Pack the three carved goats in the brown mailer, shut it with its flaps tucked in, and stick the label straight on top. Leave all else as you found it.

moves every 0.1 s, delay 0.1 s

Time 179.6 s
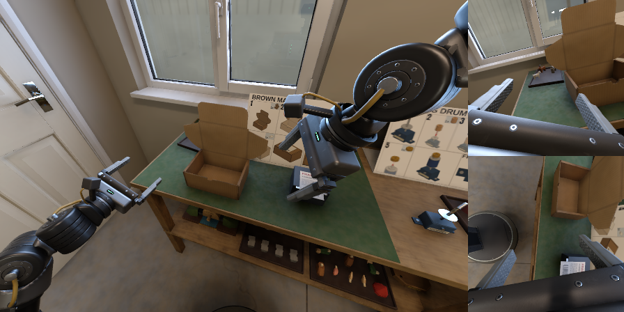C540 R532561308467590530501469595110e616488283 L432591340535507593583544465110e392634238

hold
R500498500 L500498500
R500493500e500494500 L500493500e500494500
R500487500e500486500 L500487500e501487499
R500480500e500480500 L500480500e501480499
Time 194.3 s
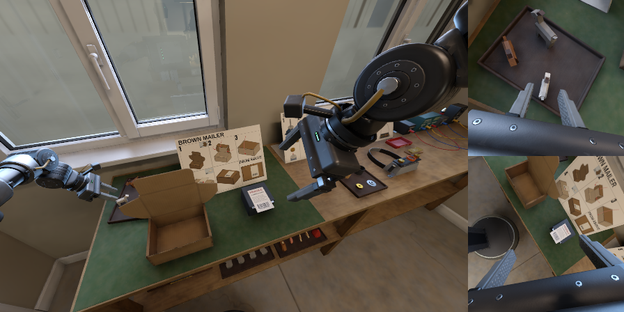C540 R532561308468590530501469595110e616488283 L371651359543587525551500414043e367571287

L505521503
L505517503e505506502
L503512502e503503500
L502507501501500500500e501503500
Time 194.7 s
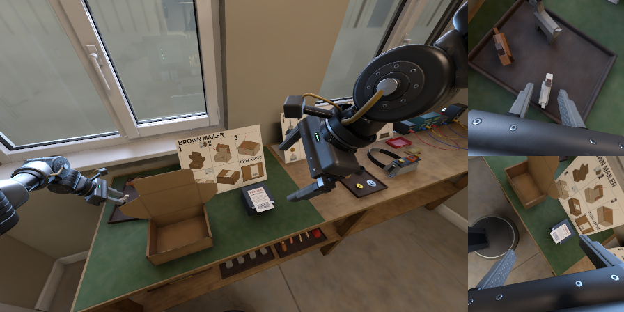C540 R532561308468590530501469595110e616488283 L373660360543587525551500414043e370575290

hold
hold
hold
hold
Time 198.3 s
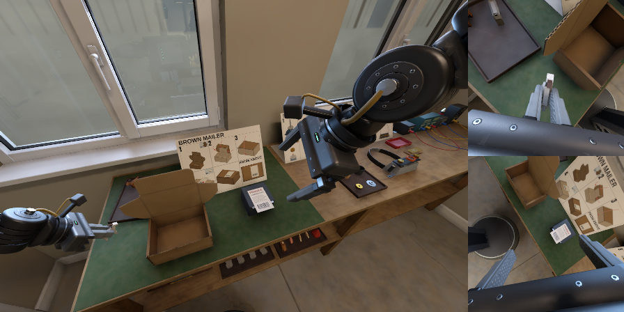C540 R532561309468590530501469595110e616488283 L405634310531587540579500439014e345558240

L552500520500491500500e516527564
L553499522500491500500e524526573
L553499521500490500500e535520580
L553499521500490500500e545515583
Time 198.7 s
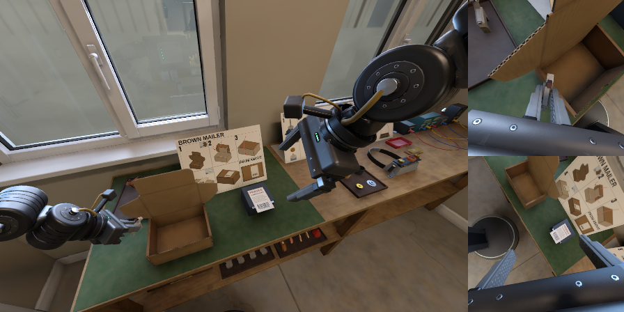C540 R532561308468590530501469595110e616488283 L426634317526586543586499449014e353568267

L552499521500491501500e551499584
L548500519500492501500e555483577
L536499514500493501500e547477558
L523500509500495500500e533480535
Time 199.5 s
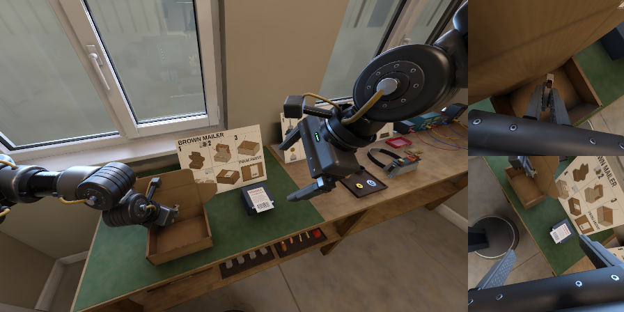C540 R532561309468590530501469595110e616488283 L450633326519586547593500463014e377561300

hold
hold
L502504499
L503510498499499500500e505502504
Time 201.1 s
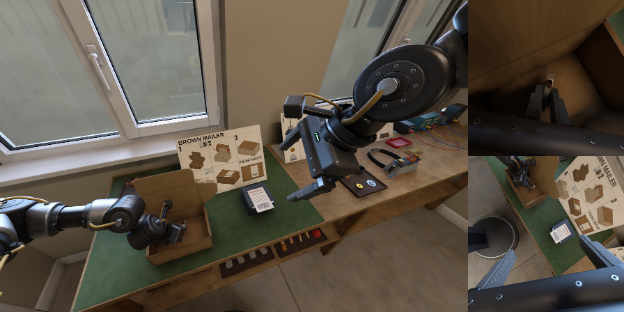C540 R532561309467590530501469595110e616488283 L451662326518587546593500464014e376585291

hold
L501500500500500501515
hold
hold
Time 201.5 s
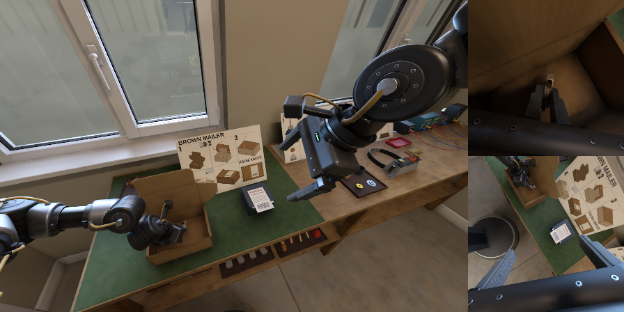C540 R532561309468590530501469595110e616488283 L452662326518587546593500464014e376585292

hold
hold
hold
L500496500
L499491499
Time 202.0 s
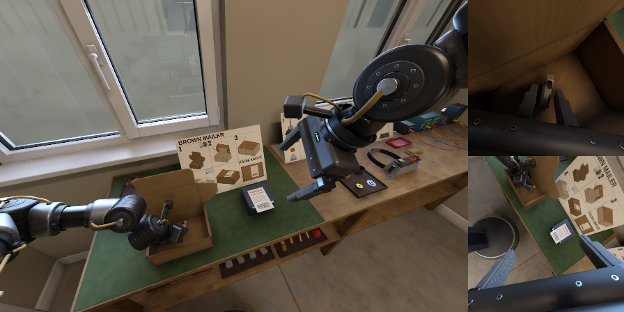C540 R532561308468590530501469595110e616488283 L452662326518587546593500464029e377585292

L499481498e499484508
L497470497e500474512
L495460495e500467514
L490454493e497461511
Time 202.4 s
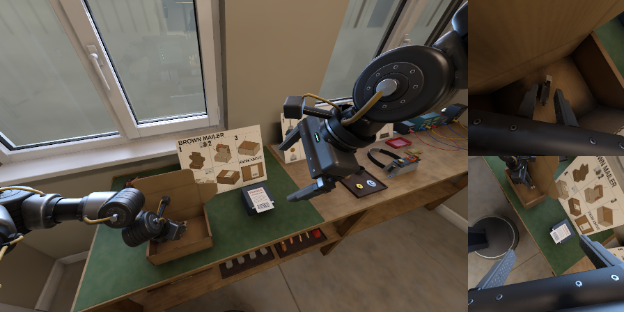C540 R532561309468590530501469595110e616488283 L451653325518587546593500464029e376580294

L481456490500500500500e487462498
L471464487e473467482
L460475484500501500500e460477460
L451484482499502500500
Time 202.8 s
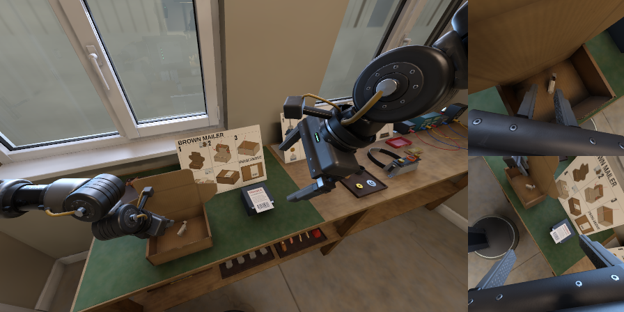C540 R532561308467590529501469595110e616488283 L442637321518587547593500463029e371565293

L447490480
L446492480500502500500
L446493484
L449495492
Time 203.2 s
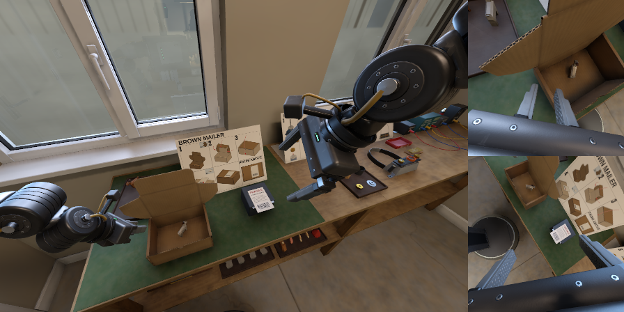C540 R532561309467590530501469595110e617488283 L419633313519587546592500461029e349560258

L452498506500502500500
L456500522
L459502535500502500500
L461504542
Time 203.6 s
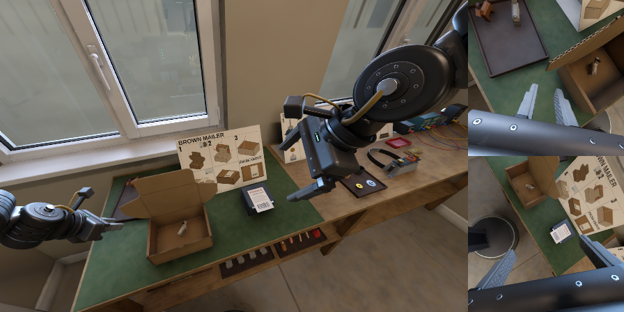C540 R532561309467590530501469595110e616488283 L400632320520587545591500459029e345557245

L464504546500501500500
L468503548501501500500
L474502550501502501500e508502532
L479502553
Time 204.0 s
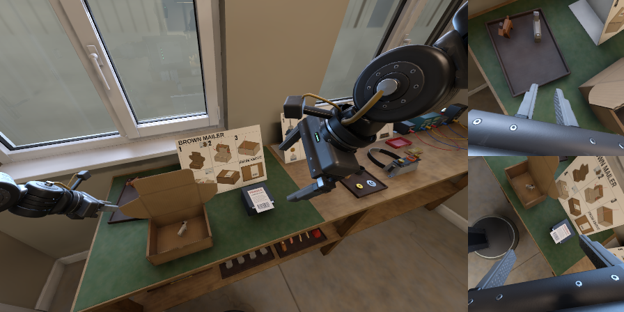C540 R532561308468590530501469595110e616488283 L388634336522587545590500457029e346558250

L482501556500501501500
L484501556500501500500
L484500557500501500500
L484501557500501501500
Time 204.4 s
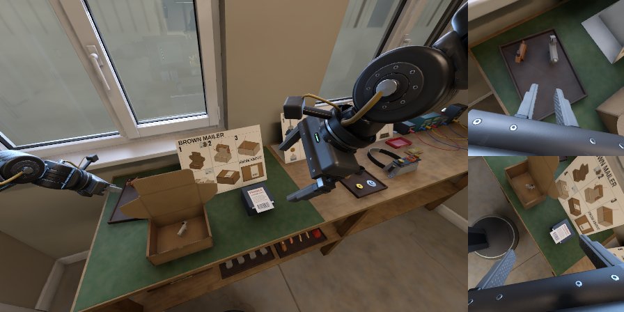C540 R532561308468590530501469595110e616488283 L380634361523587544589500455029e354560270

L485503554500501501500
L487506551501501501500
L490513541
L494522528
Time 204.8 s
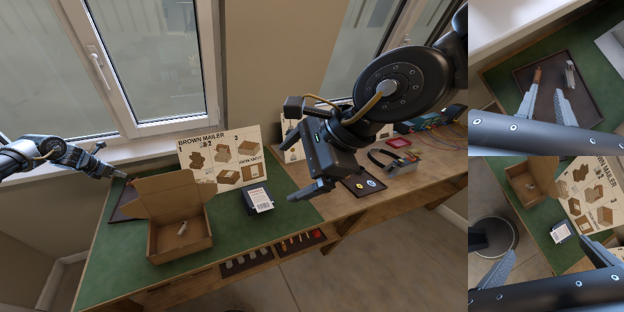C540 R532561308468590530501469595110e616488283 L375637381523586544588500453029e367562290

L497526515500500501500
L500522506
L501514502
L500507500
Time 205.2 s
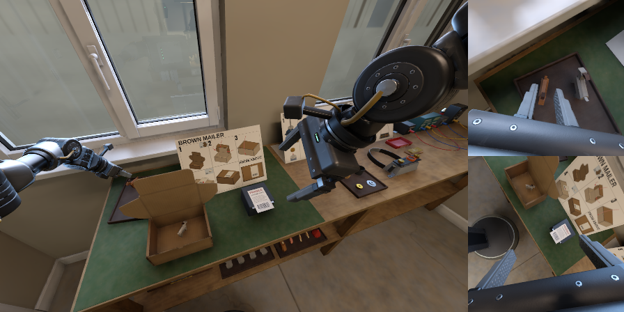C540 R532561308468590530501469595110e616488283 L374645385523587544588500453029e373566295

hold
hold
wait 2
L501503500500500500517
L501507501
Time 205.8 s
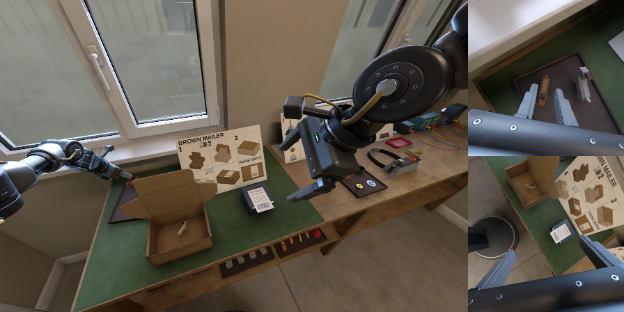C540 R532561309468590530501469595110e616488283 L374646385523587544588501453029e374567296

L501514502
L501520503
L502524503500500499500
L502524505
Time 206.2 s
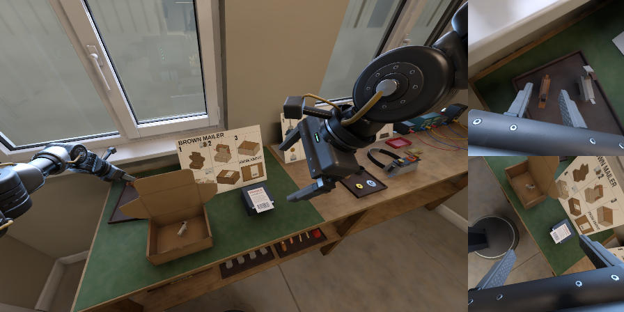C540 R532561309468590530501469595110e616488283 L374651385523587544588501453046e376570298

L502521504
L503517505
L502512503
L502508503
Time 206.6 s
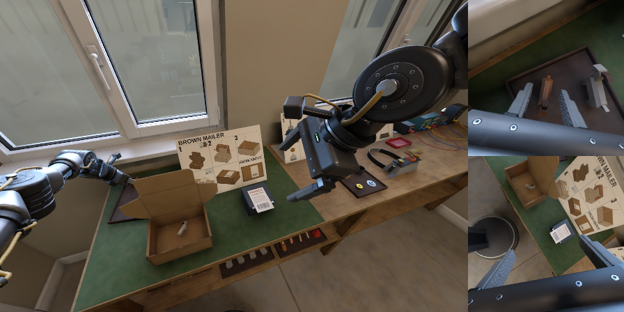C540 R532561308468590530501469595110e616488283 L375660387524587544588500453046e384576302

hold
hold
hold
hold
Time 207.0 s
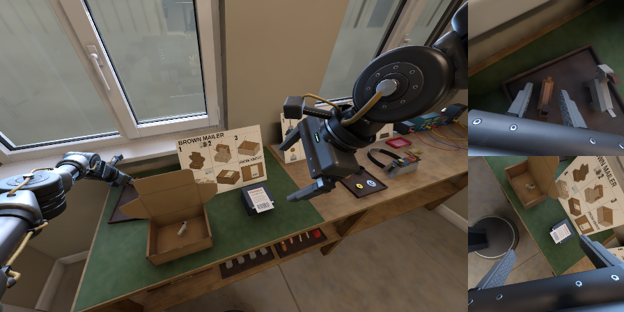C540 R532561309468590530501469595110e616488283 L376662388524586544588500453046e387578304

L500500500500500500463
hold
hold
hold
hold
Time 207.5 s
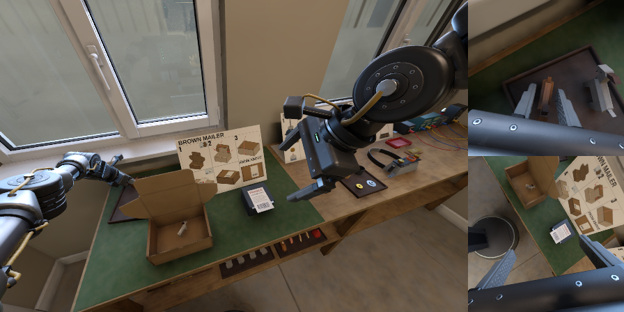C540 R532561308468590530501469595110e616488283 L376662388524586544588500453027e387578304

hold
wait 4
L500496500
L500490499
L499477498
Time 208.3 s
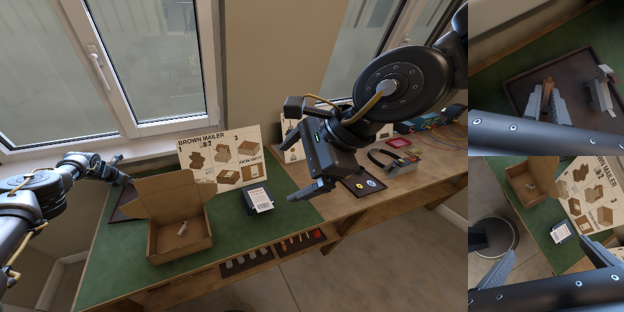C540 R532561308468590530501469595110e616488283 L376661388524587544588500453016e387577304

L498465496
L498456492
L500454485499500500500
L503462473499499500500
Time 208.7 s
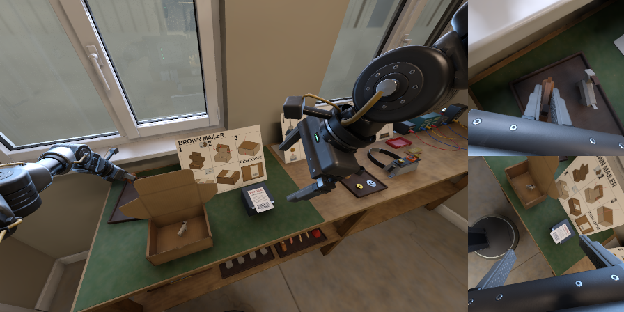C540 R532561308467590529501469595110e616488283 L375649387523586545588500453016e377569298

L508474462500498499500
L511486451500497499500
L514492444500497499500
L515495442499497499500
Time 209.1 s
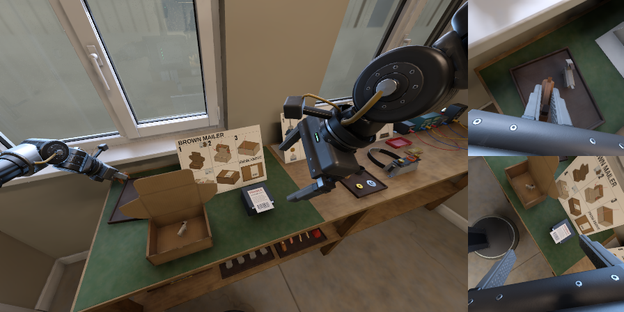C540 R532561308467590529501469595110e616488283 L377637373522587545590501456016e360563281

L516496441499496499500e475491451
L516496442499496499500
L517497441499496499500
L519497443499497500500
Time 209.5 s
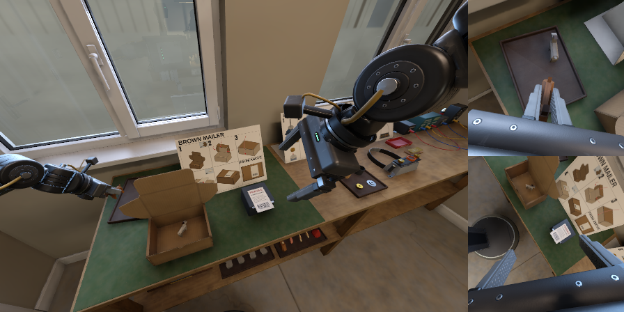C540 R532561308468590529501469595110e616488283 L383635350519587546592500461016e350560261

L523497445500497500500
L530496450500497499500
L536496453499496499500
L539496456499496500500
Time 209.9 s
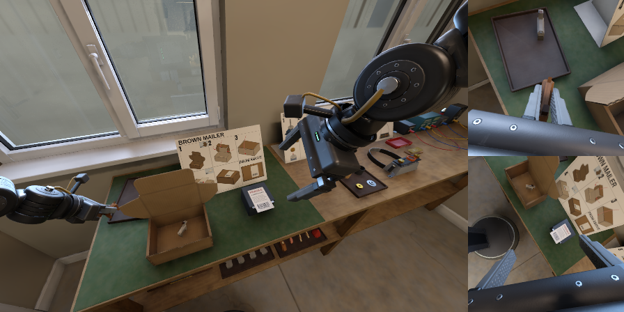C540 R532561309468590530501469595110e616488283 L394633326517586548594500466016e346557246

L541497461499496500500
L544499473499497499500
L546500488499497499500e512506549
L540501499e516494557
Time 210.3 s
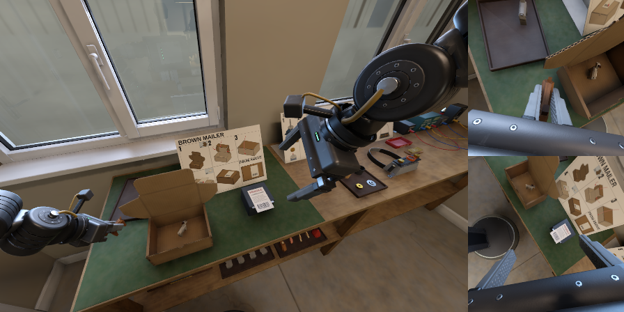C540 R532561309468590530501469595110e616488283 L408631313515586548596500471016e346558249

L528501506500498500500e518478551
L519501507e517469542
L516500506500499500500e518469540
L516500505500499501500e522477538
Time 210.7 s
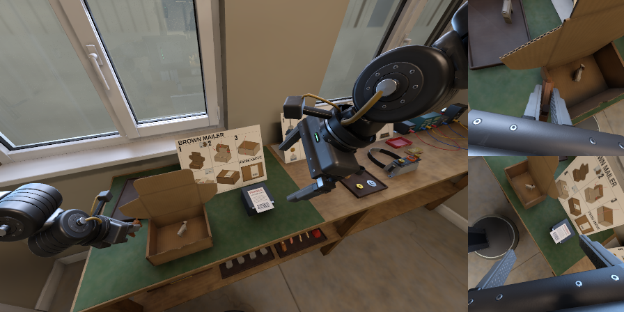C540 R532561308468590529501469595110e616488283 L421632314514586548596499473016e353552269

L518500506e524483538
L530502511499498500500e540484555
L543503517499497500500e562483571
L554502521500496500500e582479576
